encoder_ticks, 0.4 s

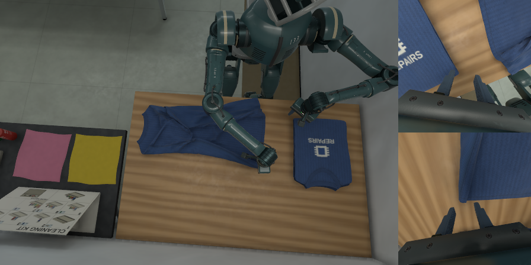R joints 84 11 -85 58 -93 85 -43, 583 -46 880, 2 11 -99, -100 2 -2, 44. L joints 89 46 -91 124 88 -85 34, 366 137 901, 2 -6 -100, -69 -72 3, 44. Torso joints 342. Base. Camera 679 -329 2018, -22 0 -98, 3 100 -1
3008,2179,1077,2707,990,3012,1561,44,3065,2574,1011,3458,3054,1080,2434,44,342,0,0,2048

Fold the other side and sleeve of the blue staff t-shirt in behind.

3004,2143,1061,2656,976,3015,1590,44,3037,2532,1016,3478,3026,1124,2319,44,342,0,0,2048
